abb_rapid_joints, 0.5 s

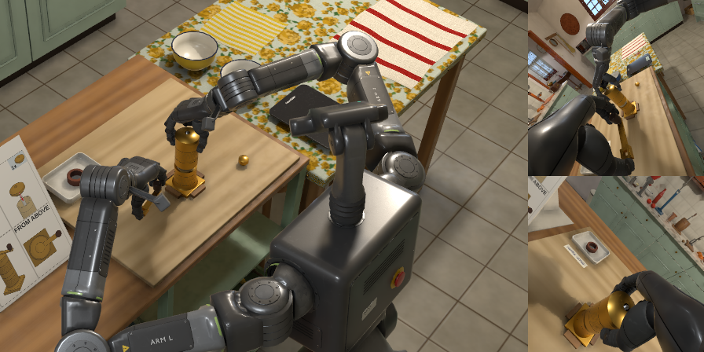R joints 113 40 -93 113 70 -73 62, 508 -103 154, 0 0 -100, 97 26 0, 47, tips 15 15 125, 24 77 126, 6 77 126, -10 42 56, -22 41 51. L joints 90 60 -52 117 113 -71 -13, 403 137 240, 6 -20 -98, -29 93 -21, 68, tips 16 -6 124, 24 -93 125, 6 -85 125, -10 -43 56, -22 -42 51. Torso joints 196. Base. Camera -418 1008 1571, 37 -58 -72, -78 -61 9
T_ROB_R: MoveAbsJ [112.8,40.0,-93.2,112.7,70.4,-72.8,62.0], vmax, fine, tool0;
T_ROB_R: g_MoveTo 46.8;
T_ROB_R: Set_thumb [15.3,15.1,124.6];
T_ROB_R: Set_index [23.7,77.3,125.8];
T_ROB_R: Set_middle [6.0,76.5,125.6];
T_ROB_R: Set_ring [-9.9,42.0,56.0];
T_ROB_R: Set_little [-21.6,41.2,51.3];
T_ROB_L: MoveAbsJ [89.9,60.2,-52.3,117.2,112.6,-71.0,-13.1], vmax, fine, tool0;
T_ROB_L: g_MoveTo 68.1;
T_ROB_L: Set_thumb [15.6,-5.8,124.3];
T_ROB_L: Set_index [24.3,-93.3,125.2];
T_ROB_L: Set_middle [6.3,-84.6,124.7];
T_ROB_L: Set_ring [-10.4,-42.5,56.0];
T_ROB_L: Set_little [-21.9,-41.7,50.6];
Set_torso [196.5];
Set_base [0.0,0.0,0.0];

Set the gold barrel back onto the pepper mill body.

T_ROB_R: MoveAbsJ [111.3,40.2,-93.7,113.3,68.6,-72.1,62.9], vmax, fine, tool0;
T_ROB_R: g_MoveTo 31.8;
T_ROB_R: Set_thumb [16.3,33.0,121.4];
T_ROB_R: Set_index [22.7,69.2,124.8];
T_ROB_R: Set_middle [6.1,66.6,123.0];
T_ROB_R: Set_ring [-10.2,41.9,56.4];
T_ROB_R: Set_little [-20.9,40.7,51.6];
T_ROB_L: MoveAbsJ [89.8,60.3,-52.3,117.2,112.7,-70.9,-13.1], vmax, fine, tool0;
T_ROB_L: g_MoveTo 53.4;
T_ROB_L: Set_thumb [15.8,-21.7,123.3];
T_ROB_L: Set_index [21.1,-80.5,126.4];
T_ROB_L: Set_middle [8.2,-81.7,124.6];
T_ROB_L: Set_ring [-10.6,-42.7,55.9];
T_ROB_L: Set_little [-21.2,-40.9,51.0];
Set_base [0.1,-0.1,0.0];
